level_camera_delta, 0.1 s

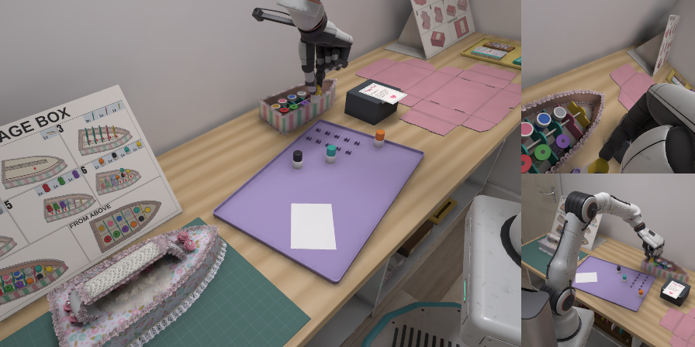R 127 427 887, 2 100 2, 53 -3 85, 6, tips 22 46 176, 23 85 178, 9 64 89, -15 60 80, -31 60 72. Base. Camera 570, -3 64 77, 100 5 0

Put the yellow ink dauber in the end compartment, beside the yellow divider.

R515500551502498500494t501509498i501492498m500500500r500500500l501499501
